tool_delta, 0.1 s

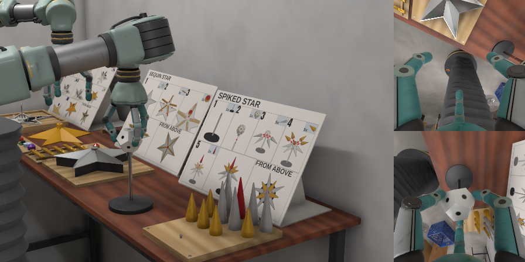R -173 421 1585, 0 100 0, 99 0 -11, 59, tips 0 -38 147, 31 17 147, -33 20 147. L -368 343 1740, 0 100 0, 100 0 0, 113, tips 0 65 146, 56 -32 147, -56 -32 147. Base. Camera 595, 0 25 97, 100 0 0

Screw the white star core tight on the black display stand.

R499502500500500568485t500510498i490495497m512492497 L500500500500500500501t500500500i500500500m500500500 B500500500
